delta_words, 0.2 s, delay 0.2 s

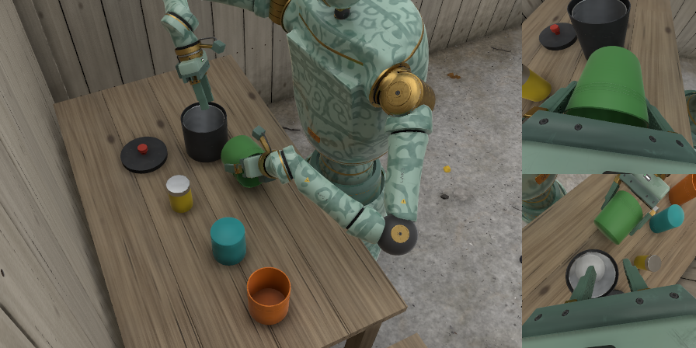R -144 889 1011, 27 89 -37, -12 -35 -93, 49. L -37 1010 899, -47 65 60, 87 19 46, 105. Base. Camera 1090, 0 76 65, 100 0 0

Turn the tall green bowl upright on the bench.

R right 0 L up 5 near 10 tipnear 14 cw 11 tipleft 2 close 11 B500500500
